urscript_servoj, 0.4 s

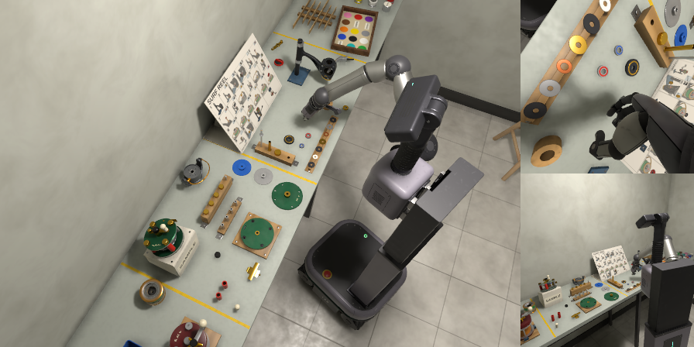R joints 130 22 30 103 -83 -40 -23, 531 -147 73, 29 -66 -69, 23 75 -61, 18, tips 14 18 91, 14 60 91, 5 37 62, -9 34 55. Torso joints 699. Base. Camera -141 798 1515, 36 -34 -87, -68 -73 0
servoj([2.2621, 0.3911, 0.5235, 1.7920, -1.4432, -0.6919, -0.3988])
rq_move(199)
set_thumb([0.014, 0.018, 0.091])
set_index([0.014, 0.060, 0.091])
set_middle([0.005, 0.037, 0.062])
set_ring([-0.009, 0.034, 0.055])
set_torso([0.699])
set_base([0.000, 0.000, 0.0000])

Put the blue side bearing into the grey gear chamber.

servoj([2.1507, 0.5361, 0.6809, 1.7980, -1.2130, -0.6274, -0.5578])
rq_move(196)
set_thumb([0.014, 0.018, 0.090])
set_index([0.014, 0.061, 0.092])
set_ring([-0.009, 0.034, 0.056])
set_base([0.000, 0.000, -0.0002])
